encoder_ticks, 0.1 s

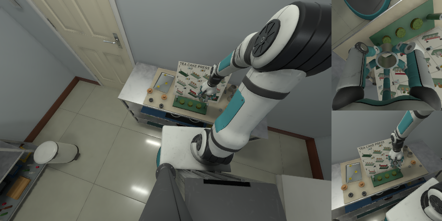R joints 10 17 131 -1 32 -3, 441 -68 217, 0 -1 -100, 99 -11 0, 50, tips 0 -32 146, 32 -10 146, 20 27 146, -19 27 146, -30 -10 146. Torso joints 797. Base. Camera 1 190 919, 40 2 -91, 6 -100 0
2161,2239,3541,2037,2412,2018,50,0,-32,146,32,-10,146,20,27,146,-19,27,146,-30,-10,146,797,0,0,2048

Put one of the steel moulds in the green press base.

2076,2252,3521,2047,2420,2049,35,0,-16,139,10,-3,136,6,7,136,-5,7,136,-8,-2,135,797,0,0,2048
